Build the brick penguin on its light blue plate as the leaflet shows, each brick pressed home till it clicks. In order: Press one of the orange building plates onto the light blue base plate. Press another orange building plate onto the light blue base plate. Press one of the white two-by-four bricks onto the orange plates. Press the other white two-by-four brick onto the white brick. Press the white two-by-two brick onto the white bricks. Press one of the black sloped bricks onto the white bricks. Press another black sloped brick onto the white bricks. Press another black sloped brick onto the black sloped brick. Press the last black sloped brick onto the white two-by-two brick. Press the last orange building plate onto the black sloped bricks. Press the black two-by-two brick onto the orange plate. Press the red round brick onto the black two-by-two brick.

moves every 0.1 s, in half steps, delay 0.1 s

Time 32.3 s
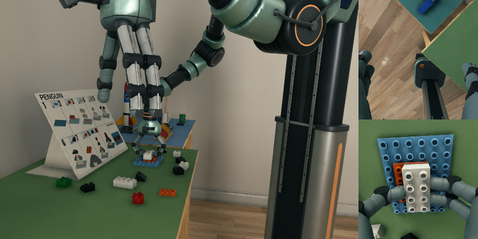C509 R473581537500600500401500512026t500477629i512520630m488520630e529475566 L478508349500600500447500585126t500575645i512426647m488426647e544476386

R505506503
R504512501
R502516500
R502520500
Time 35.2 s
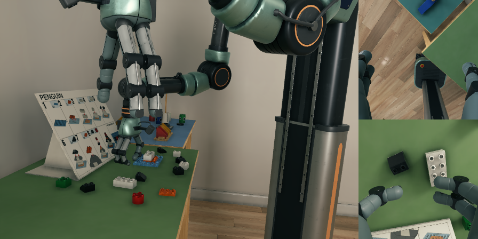C509 R462571476500600500464500407040t500471629i512528630m488527630e529499517 L479508349500600500447500585126t500575645i512426647m488426647e544476386

R497514477
hold
R501498502500500502500
hold
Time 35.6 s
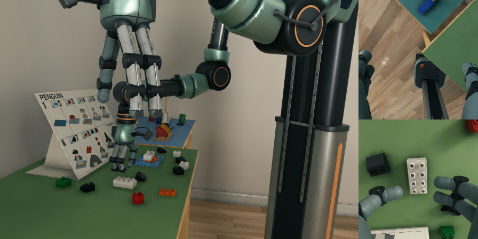C509 R461574469500600500474500403040t500471629i512528630m488528630e528499510 L478508349500600500447500585126t500575645i512426647m488426647e544476386

R502502500
R502524500
R500546502
R500552502
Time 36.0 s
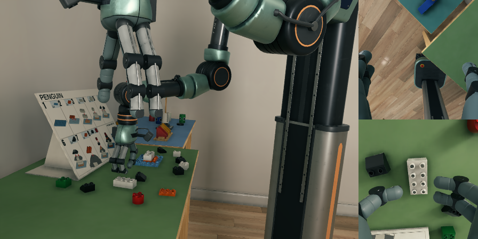C509 R461576470500600500474500403040t500471629i512528630m488528630e528499510 L479508349500600500447500585126t500575645i512426647m488426647e544476386

R502544500
R502524500
hold
hold
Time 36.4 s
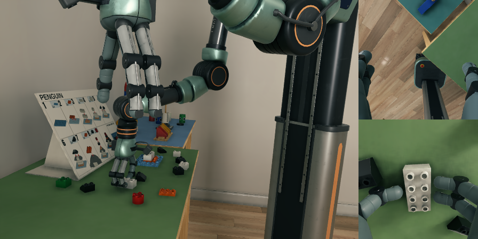C509 R461585470500600500474500403040t500471629i512528630m488528630e525499508 L478508349500600500447500585126t500575645i512426647m488426647e544476386

hold
Rt500506500i500495500m500495500
hold
hold
Ri500495500m500495500
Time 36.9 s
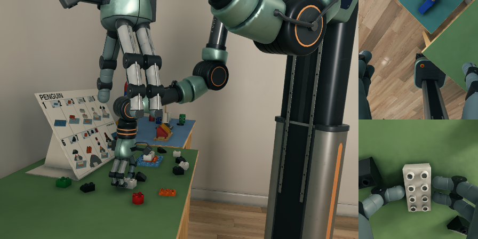C509 R461585470500600500474500403033t500475629i512525630m488525630e525499508 L479508349500600500447500585126t500575645i512426647m488426647e544476386

Rt500497500i500495500m500495500
Rt500499499i500499499m500499499
Rt500506497i500496498m500496498
Rt500513494i500493496m500493496
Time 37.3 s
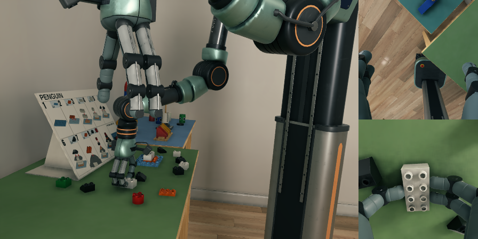C509 R461585470500600500474500403030t500474629i512521630m488521630e525499508 L479508349500600500447500585126t500575645i512426647m488426647e544476386

R502486500t500514494i500491496m500491496
R502464500t500514494i500488495m500488495
R504446517500510500500i500488496
R508438545500528500500
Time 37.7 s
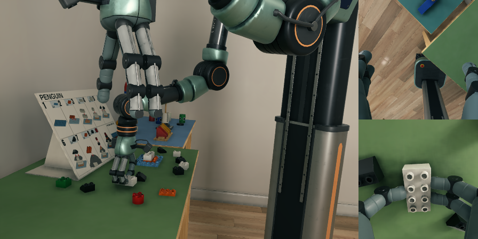C509 R461582470500600500474500403026t500478628i512521630m488521630e526499509 L478508349500600500447500585126t500575645i512426647m488426647e544476386

R515446569498542500500
R517464584498550500500
R520478591500556500500
R519486593500560498500
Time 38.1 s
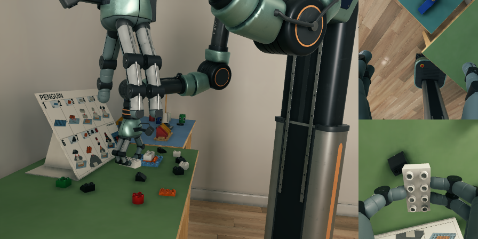C509 R463571482500600500450499414026t500478629i512520630m488521630e530498524 L479508349500600500447500585126t500575645i512426647m488426647e544476386

R518490588500558500500
R516494588500560500500
R518496588500562500500
R518494588500562500500
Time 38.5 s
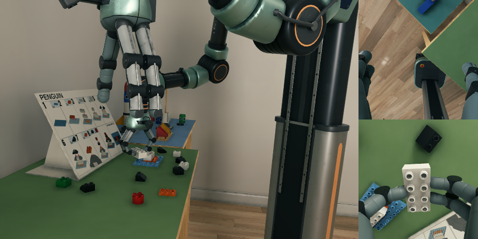C509 R466569502500600500418500443026t500478629i512520630m488521630e531490545 L478508349500600500447500585126t500575645i512426647m488426647e544476386

R518494588500558500500
R519496593500556500500
R519500595500554500500
R519504593500550500500
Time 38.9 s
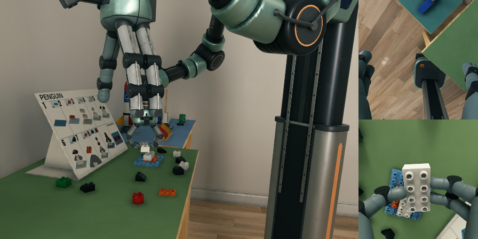C509 R470569521500600500401500483026t500478629i512520630m488521630e529477564 L478508349500600500447500585126t500575645i512426647m488426647e544476386

R516512573500538500500
R512522546500522500500
R508522520500510500500
hold
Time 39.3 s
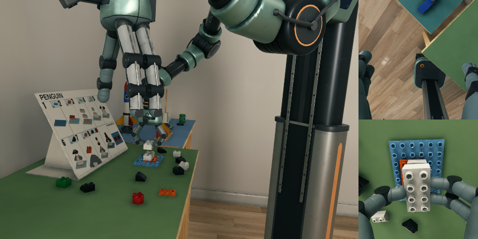C509 R473572537500600500401500511026t500478629i512520630m488521630e526466573 L478508349500600500447500585126t500575645i512426647m488426647e544476386

R502502499
hold
R502498500
R502502500
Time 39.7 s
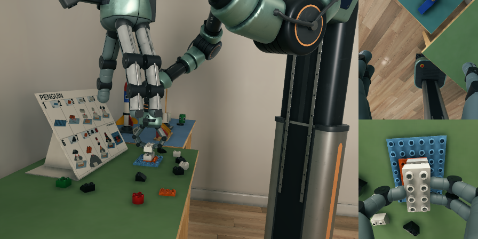C509 R473574537500600500401500512026t500478629i512520630m488521630e527468572 L478508349500600500447500585126t500575645i512426647m488426647e544476386

R502510500
R500514500
R500510498498500500500
R500506498
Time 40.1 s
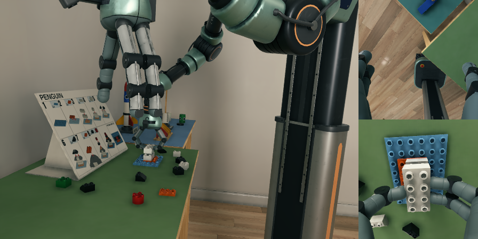C509 R473576537500600500401500512026t500478629i512520630m488521630e528470570 L478508349500600500447500585126t500575645i512426647m488426647e544476386

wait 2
R502500499
R504500499
R506500501
R503504503
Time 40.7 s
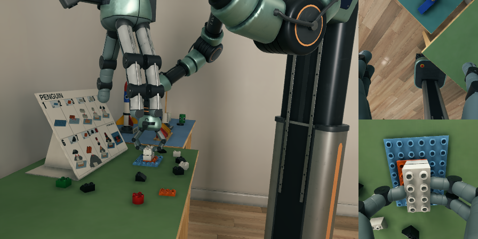C509 R473577537500600499401501512026t500478629i512520630m488521630e528470570 L478508349500600500447500585126t500575645i512426647m488426647e544476386

R504508501
R502514500
R502518500
R502522500i500488495m500489497
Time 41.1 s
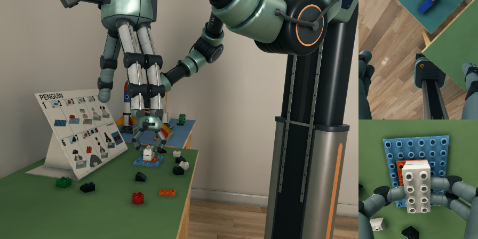C509 R473577537500600499401500512026t500477628i512520630m488520629e528471569 L479508349500600500447500585126t500575645i512426647m488426647e544476386

R502522500
R504522501
hold
hold
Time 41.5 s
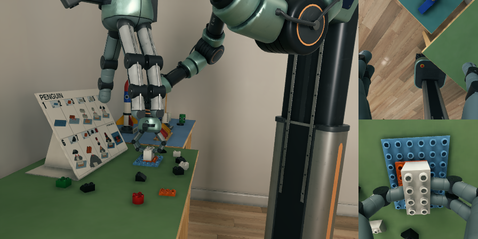C509 R472578537500600499401500512026t500477627i512520628m488520628e528473568 L479508349500600500447500585126t500575645i512426647m488426647e544476386

hold
R501510502t500507498i500494499m500494499
R501500502502500500500t500501500i500499500m500499500
R502498500t500498500i500501500m500501500
R502496500t500497500i500503500m500503500
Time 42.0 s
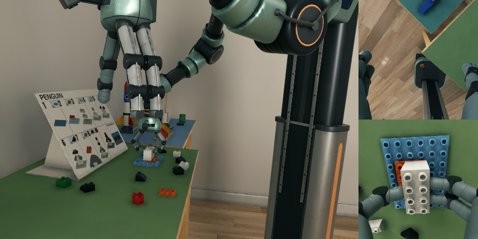C509 R472578537500600500401500512028t500475628i512520629m488520629e528472568 L479508349500600500447500585126t500575645i512426647m488426647e544476385

R502476500t500497500i500504500m500504500
R509456498t500497500i500504500
R541454481500504500500m500503500
R579466463500510500500t500499501i500503501m500503501
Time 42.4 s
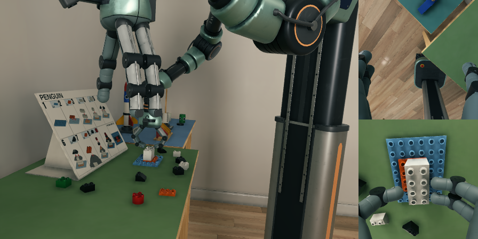C509 R473572537500600500401500512035t500472628i512524629m488524629e527468572 L478508349500600500447500585126t500575645i512426647m488426647e544476386

R602482452500514500500i500503501m500503501
R609494447500514500500
R606504449500514500500t500500501i500502501m500502501
R595510452500512500500
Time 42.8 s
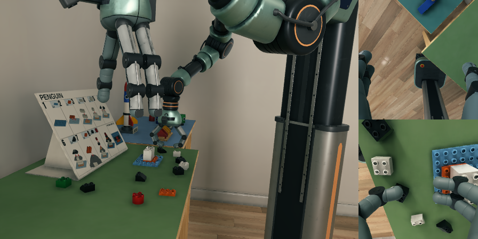C509 R494570527500600500402500521039t500471629i512527630m488527630e540466573 L479508349500600500447500585126t500575645i512426647m488426647e544476386

R572518465500508500500
R544522477500504500500
R519516490
R505506497498502500500
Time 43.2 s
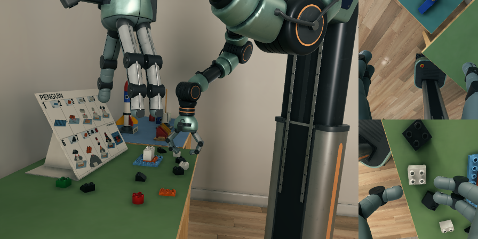C509 R507573520499600500404499527040t500471629i512528630m488527630e558471564 L479508349500600500447500585126t500575645i512426647m488426647e544476386

hold
hold
R502524500
R502550500
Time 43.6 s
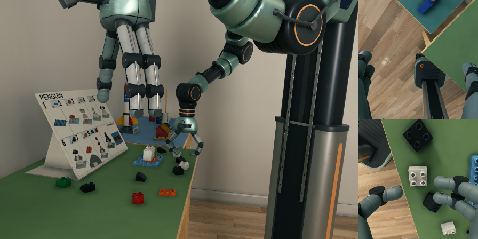C509 R507574520500600500404500527040t500471629i512528630m488528630e558472564 L478508349500600500447500585126t500575645i512426647m488426647e544476386

R502554500
R502544500
R502524500
hold
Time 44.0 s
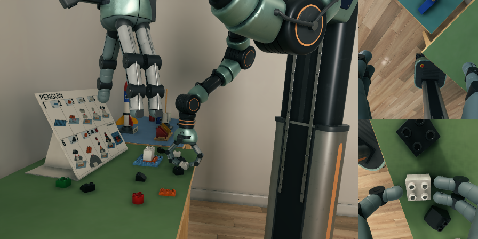C509 R507585520500600500404500527040t500471629i512528630m488528630e559477557 L478508349500600500447500585126t500575645i512426647m488426647e544476386

R502500500
hold
Rt500505500i500496500m500496500
Rt500506500m500495500
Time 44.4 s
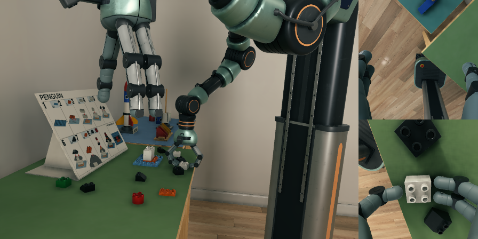C509 R507585521500600500404500527039t500471629i512528630m488527630e559478556 L479508349500600500447500585126t500575645i512426647m488426647e544476386

Ri500495500
R502498500i500496500m500495500
Rt500499500i500496500m500495500
Rt500499499i500499500m500499500
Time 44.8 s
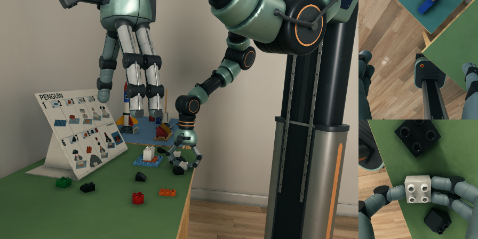C509 R507585520500600500404500527030t500476630i512523630m488523630e559478556 L478508349500600500447500585126t500575645i512426647m488426647e544476386

Rt500506497i500495498m500496498
Rt500512494i500492496m500492496
R502494500t500513493i500490495m500490495
R502472500t500514494i500488495m500488495
